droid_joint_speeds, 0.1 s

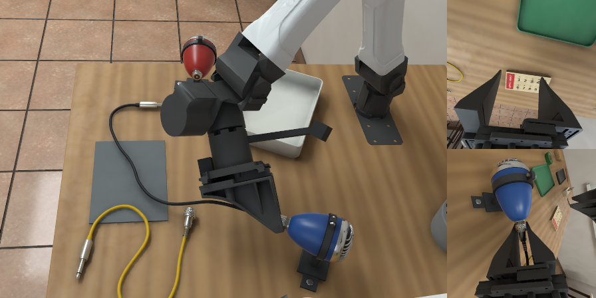R joints 27 23 111 22 36 51, 320 12 75, -16 83 -54, 28 56 78, 18. L joints 0 26 75 80 89 1, 398 294 112, -2 -2 -100, -2 100 -2, 75. Camera 493 394 663, -14 -66 -74, -99 11 9

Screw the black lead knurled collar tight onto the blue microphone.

[0.25, 0.57, -1.51, 2.24, 1.02, -0.01, 0.81, 0.00, 0.00, 0.00, 0.00, 0.00, 0.00, 0.00]
